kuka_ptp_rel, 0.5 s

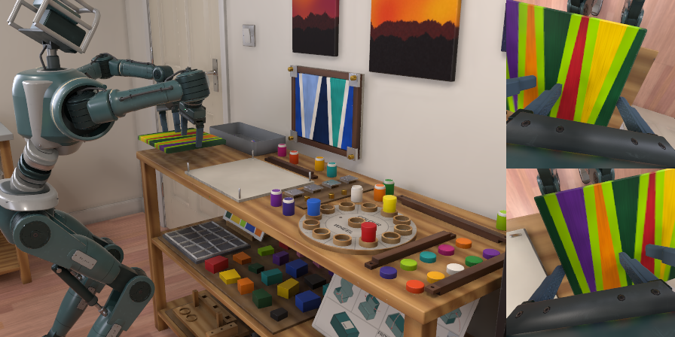R joints 104 34 -101 103 106 -74 65, 446 -81 89, -1 19 -98, -1 98 19, 101. L joints 102 35 -99 103 104 -76 67, 444 81 90, -1 -20 -98, -2 98 -20, 101. Torso joints 263. Base. Camera -381 -1772 541, 52 81 -29, 84 -55 -3

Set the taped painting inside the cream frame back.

R: PTP_REL {A1 0.03, A2 0.07, A3 0.01, A4 0.10, A5 -0.01, A6 0.01, A7 0.04}
R: GRIP(99.5)
L: PTP_REL {A1 0.04, A2 -0.01, A3 0.01, A4 0.07, A5 -0.01, A6 -0.01, A7 0.08}
L: GRIP(100.2)
SET_base({forward 1.9, left -49.9, turn_left -0.18})
